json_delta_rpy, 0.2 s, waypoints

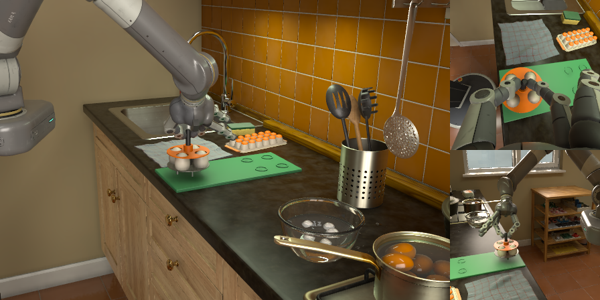R 538 95 139, -8 70 -71, 98 18 7, 8, tips 0 -19 175, 30 112 168, 0 12 178, -30 117 164. Base. Camera 584 -1237 514, 4 95 -30, 100 -4 1

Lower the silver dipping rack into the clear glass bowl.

{"arm": {"position": {"x": 9.0, "y": -13.2, "z": 22.9}, "rotation": {"roll": 0.0, "pitch": 0.0, "yaw": -4.0}, "grip": 0.00, "thumb": {"thumb_x": 0.0, "thumb_y": 12.4, "thumb_z": -5.3}, "index": {"index_x": 0.0, "index_y": -3.0, "index_z": 2.0}, "middle": {"middle_x": 0.0, "middle_y": -19.0, "middle_z": -9.0}, "ring": {"ring_x": 0.0, "ring_y": -8.0, "ring_z": 6.0}}, "base": {"forward": 0.2, "left": 0.0, "turn_left": 0.0}}
